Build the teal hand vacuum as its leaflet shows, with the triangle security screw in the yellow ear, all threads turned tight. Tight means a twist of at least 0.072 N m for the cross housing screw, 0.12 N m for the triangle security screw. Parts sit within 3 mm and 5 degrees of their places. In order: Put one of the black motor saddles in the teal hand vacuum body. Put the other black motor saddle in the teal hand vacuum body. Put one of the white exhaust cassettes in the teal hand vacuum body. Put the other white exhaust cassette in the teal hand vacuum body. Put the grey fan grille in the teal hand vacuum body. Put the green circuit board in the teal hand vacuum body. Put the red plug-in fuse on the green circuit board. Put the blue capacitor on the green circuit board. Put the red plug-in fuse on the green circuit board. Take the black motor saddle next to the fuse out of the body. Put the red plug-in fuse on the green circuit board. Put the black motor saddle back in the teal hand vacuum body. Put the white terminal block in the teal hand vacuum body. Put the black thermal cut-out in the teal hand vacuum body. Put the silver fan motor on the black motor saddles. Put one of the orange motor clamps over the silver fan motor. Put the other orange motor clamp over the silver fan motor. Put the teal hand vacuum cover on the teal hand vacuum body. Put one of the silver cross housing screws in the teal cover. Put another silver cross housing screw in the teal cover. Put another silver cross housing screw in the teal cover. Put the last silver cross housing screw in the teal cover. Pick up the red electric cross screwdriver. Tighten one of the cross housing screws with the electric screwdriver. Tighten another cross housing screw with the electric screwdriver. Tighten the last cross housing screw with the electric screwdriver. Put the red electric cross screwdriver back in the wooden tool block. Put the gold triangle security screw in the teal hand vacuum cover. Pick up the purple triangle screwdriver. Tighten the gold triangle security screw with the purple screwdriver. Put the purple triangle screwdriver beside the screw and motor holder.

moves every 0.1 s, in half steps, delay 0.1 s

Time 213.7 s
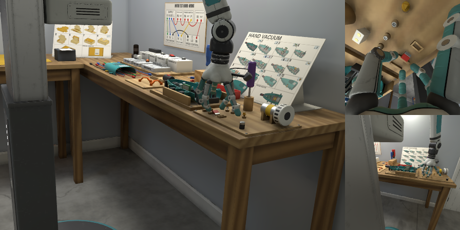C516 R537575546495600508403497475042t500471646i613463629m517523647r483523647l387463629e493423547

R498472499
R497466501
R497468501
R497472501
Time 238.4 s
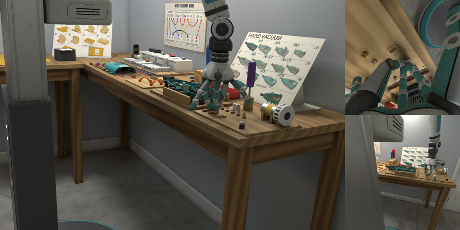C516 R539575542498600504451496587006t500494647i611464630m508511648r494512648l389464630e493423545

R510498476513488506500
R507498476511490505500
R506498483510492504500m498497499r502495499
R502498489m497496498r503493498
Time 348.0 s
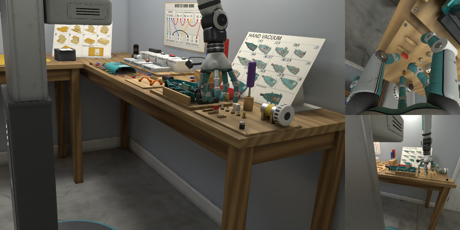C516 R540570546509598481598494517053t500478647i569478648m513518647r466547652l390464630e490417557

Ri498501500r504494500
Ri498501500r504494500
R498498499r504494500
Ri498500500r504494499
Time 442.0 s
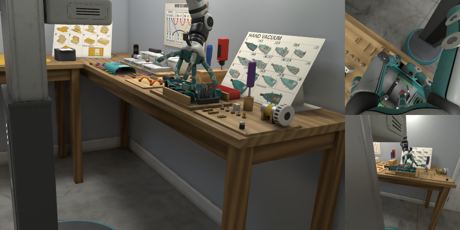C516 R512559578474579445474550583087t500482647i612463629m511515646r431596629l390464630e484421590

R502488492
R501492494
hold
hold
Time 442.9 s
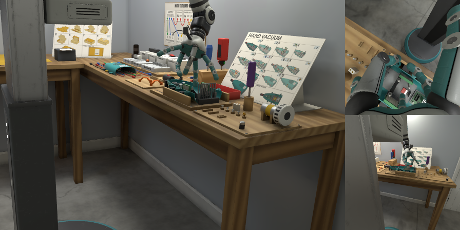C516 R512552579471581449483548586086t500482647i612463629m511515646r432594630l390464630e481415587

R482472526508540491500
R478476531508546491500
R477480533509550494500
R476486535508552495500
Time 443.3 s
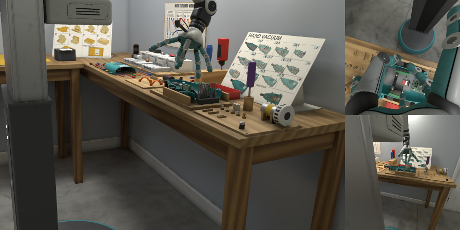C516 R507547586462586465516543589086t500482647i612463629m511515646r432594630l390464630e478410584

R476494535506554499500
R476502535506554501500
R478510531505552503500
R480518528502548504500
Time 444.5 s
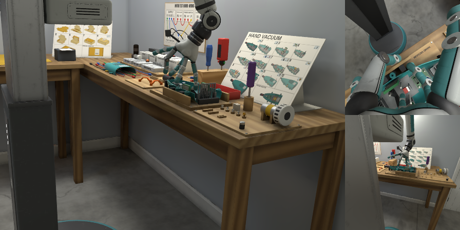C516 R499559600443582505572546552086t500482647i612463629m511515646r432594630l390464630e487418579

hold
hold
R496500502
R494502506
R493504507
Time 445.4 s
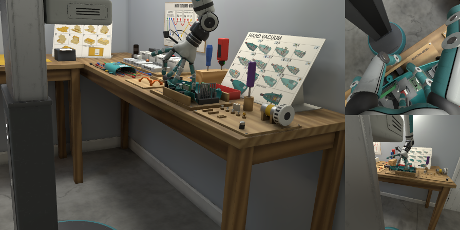C516 R497560602443582505572546552086t500482647i612463629m511515646r432594630l390464630e486419582

R498510499
R498510499
R500506500
R501502503
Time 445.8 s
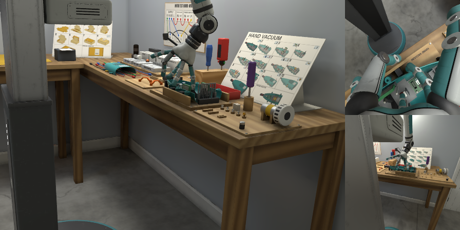C516 R497562603443582505572546552086t500482647i612463629m511515646r432594630l390464630e487421582

R500500507r499502499
R501500510r499502498
R502498508r499503498
R500494504r500501499
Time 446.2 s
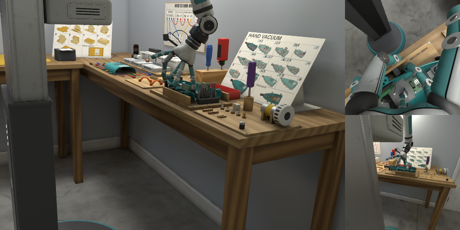C516 R497562605443582505572546552087t500482647i612463629m511515646r430596629l390464630e487421583

R500492500r501500500
R502492492r501498501
R504494486r500499501
R502494485
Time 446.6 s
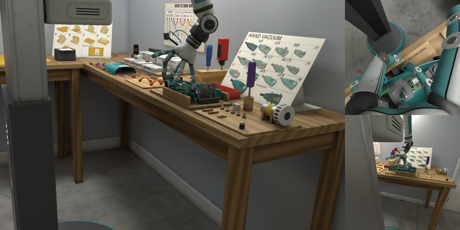C516 R498561605443582505572546552086t500482647i612463629m511515646r432594630l390464630e487420582

R502494485
R502496485
R504496486
R502496489
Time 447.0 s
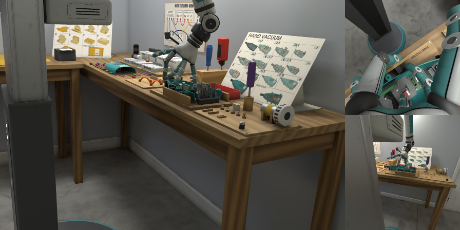C516 R499560602443582506572546552087t500482647i612463629m511515646r431595629l390464630e487420581

hold
hold
R498500499
hold
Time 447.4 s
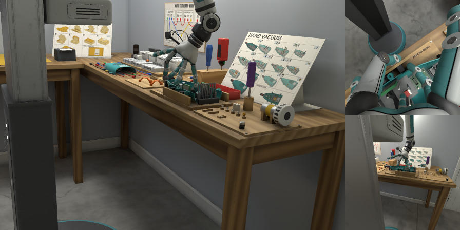C516 R499560601443582506572546552087t500482647i612463629m511515646r431595629l390464630e487420580

hold
R497500505
R493500512
R492502514
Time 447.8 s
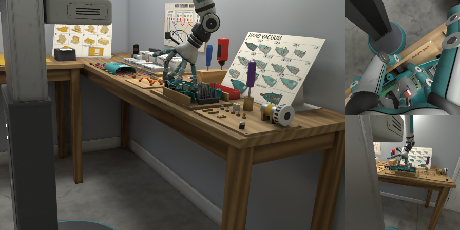C516 R498561603443582505572546552087t500482647i612463629m511515646r431595629l390464630e487420581

R494502513
R496506507
R499508502
hold
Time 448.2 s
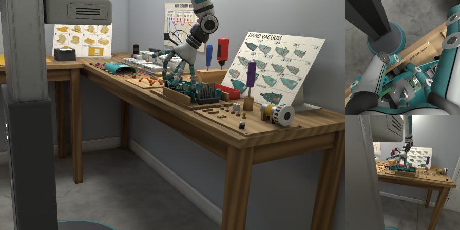C516 R497562605443582505572546552087t500482647i612463629m511515646r431595629l390464630e487421583

R498500499
Rr501499500
hold
Rr501499501
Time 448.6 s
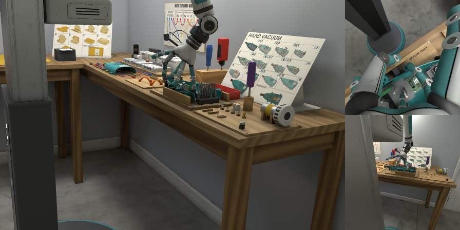C516 R497562605443582505572546552086t500482647i612463629m511515646r432594630l390464630e487421583

R498500496r501500500
R495500497r499502498
R493498496r499502498
R493498496501500503500r498502498
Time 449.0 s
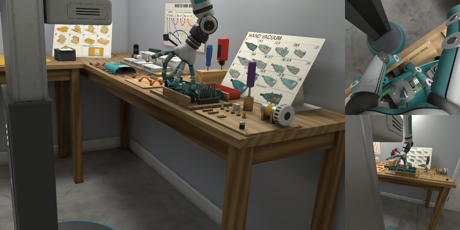C516 R497562604444582505572546552085t500482647i612463629m511515646r433594631l390464630e487421583

hold
Rr498502498
Rr498502498
hold
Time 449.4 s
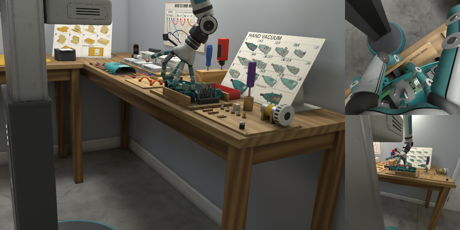C516 R497562604443582506572546552088t500482647i612463629m511515646r430596628l390464630e487421583

Rr499500499
Rr500498501
Rr501497502
Rr502498502
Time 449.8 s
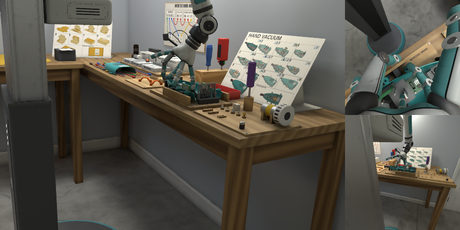C516 R497562604443582506572546552087t500482647i612463629m511515646r430594629l390464630e487421583

hold
Rr502500501
Rr501502500
R497500498r501503499
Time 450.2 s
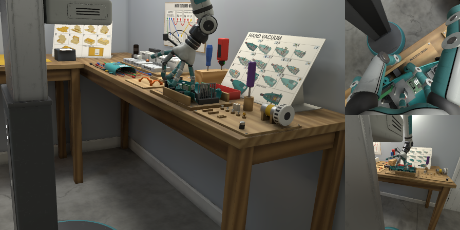C516 R497562604443582506572546552086t500482647i612463629m511515646r432594630l390464630e487421583

R494500499r500503498
Rr500501499
Rr500498501
Rr499496502
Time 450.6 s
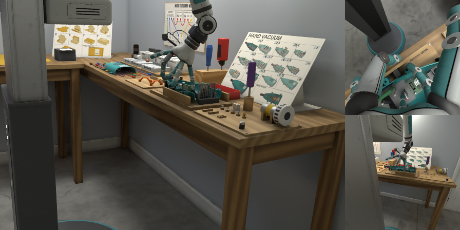C516 R496562604443582506572546552088t500482647i612463629m511515646r432597628l390464630e487421583

Rr498495502
Rr498495502
hold
Rr501500500
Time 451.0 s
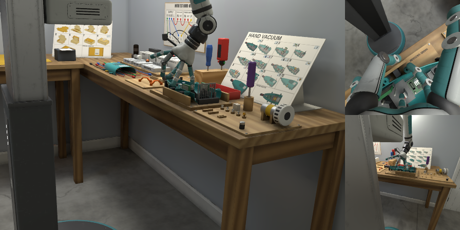C516 R496562604443582506572546552086t500482647i612463629m511515646r429592630l390464630e487421583

Rr503503500
R497496498r503505498
R499492497r503506498
R505492491r501503498
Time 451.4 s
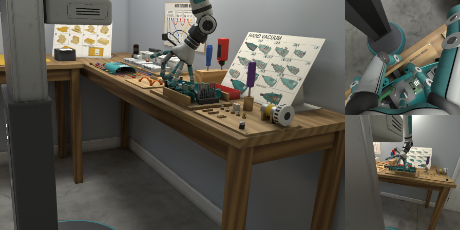C516 R496562604443582506572546552087t500482647i612463629m511515646r433596629l390464630e487420583

R508494486r499500499
R509496485r498498500
R508498486r498499500
R506502487
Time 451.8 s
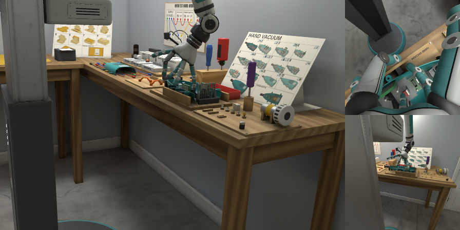C516 R498561602443582506572547552086t500482647i612463629m511515646r432594630l390464630e487420581

R504504490
R502504492
R501506494
R500508496
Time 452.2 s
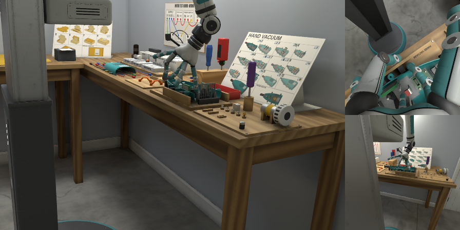C516 R499562600443582506571547552087t500482647i612463629m511515646r431595629l390464630e488422580

R499508497
hold
hold
R498500499r499499500
hold
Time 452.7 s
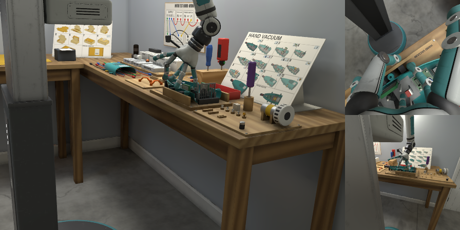C516 R499564600443582506572546552087t500482647i612463629m511515646r431595629l390464630e489422580

hold
hold
Rr501500500
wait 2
R497500501r500502499
R495500504r499503498
R495500504
R497500505r499502498
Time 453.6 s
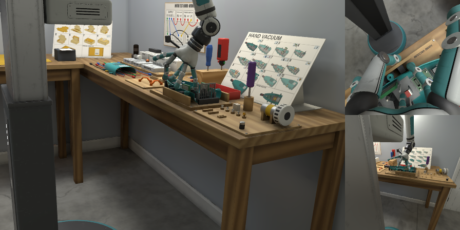C516 R499564601443582506572546552087t500482647i612463629m511515646r431596629l390464630e489422581

R497500505r499500499
R495500504r500498501
R496498502r501497502
hold
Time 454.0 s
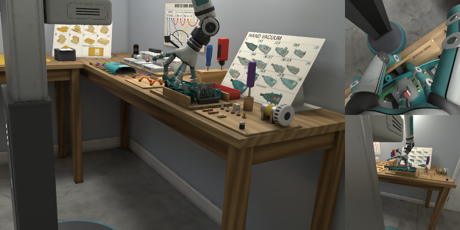C516 R498564602443582506572546552087t500482647i612463629m511515646r430595629l390464630e488422582

Rr502499502
R497500498r503501501
Rr504502500
R497498501r506502501
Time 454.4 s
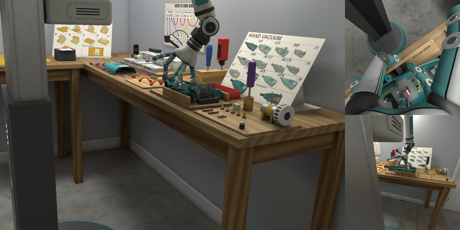C516 R498564602443582506572546552087t500482647i612463629m511515646r430595629l390464630e488422582

R497496501
R497496501
R497496501r504502500
Rr503502500
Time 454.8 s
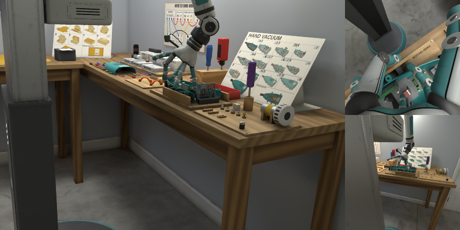C516 R498563602443582506572547551086t500482647i612463629m511515646r432595630l390464630e488422581

Rr502502499
Rr501502499
Rr500502499
Rr499501499
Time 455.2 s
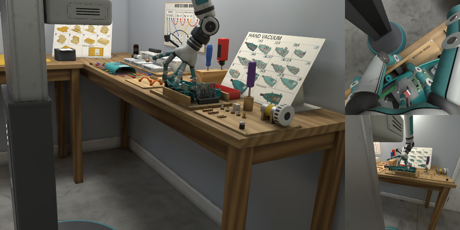C516 R498563602443582506572547551087t500482647i612463629m511515646r432595629l390464630e488422582

Rr499500499
Rr500498501
R497496501r501498502
R497494501r502499501
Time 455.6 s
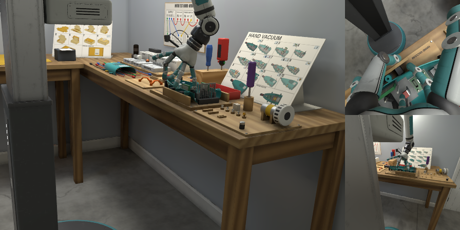C516 R498563602443582506572547551087t500482647i612463629m511515646r430594629l390464630e488422582

R497494501r504500502
R497496501r505500502
R496496500r506502501
R494496501
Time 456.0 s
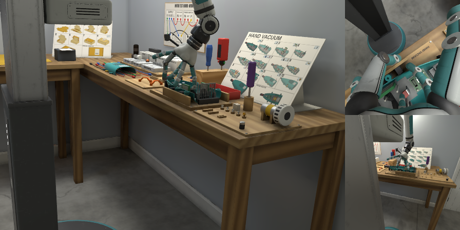C516 R498562603443582506572547551087t500482647i612463629m511515646r430594629l390464630e487421582

R496496502r506502501
R496496502r505502501
R496496502r504502500
R495496504r502502500
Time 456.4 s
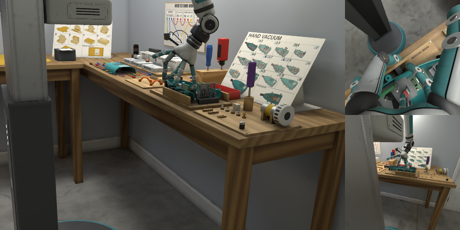C516 R498561603443582506573546551087t500482647i612463629m511515646r432595629l390464630e487420582

Rr501501500
R494498501r500501499
Rr500499500
Rr500498501
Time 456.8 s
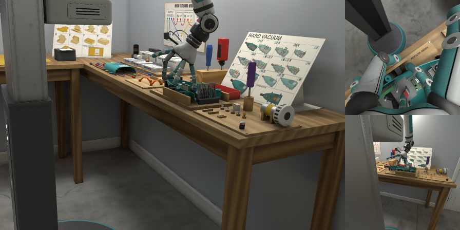C516 R497561603443582506572546551087t500482647i612463629m511515646r431596629l390464630e487420582

Rr501498501
Rr501499501
R496500500r502500501
R494498501r503502500
